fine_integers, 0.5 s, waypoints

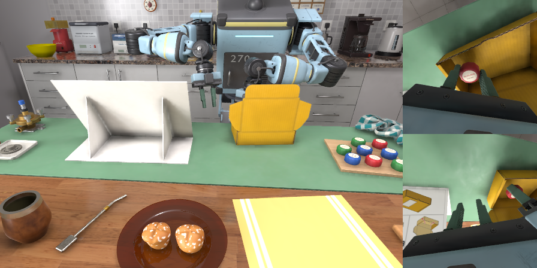R 459 -192 126, 36 14 -92, -35 94 1, 30. L 465 -36 62, 9 -5 -99, 54 84 0, 44. Base. Camera 1360 -161 442, -89 -6 -44, -7 100 0
45905,-19161,12641,-4838,27057,1109,2962,46453,-3640,6221,8479,29237,-418,4362,0,0,0

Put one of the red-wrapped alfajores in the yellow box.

45919,-19189,12657,-4840,27055,1098,2949,46431,-3627,2113,8472,29171,-363,4164,-9,14,5
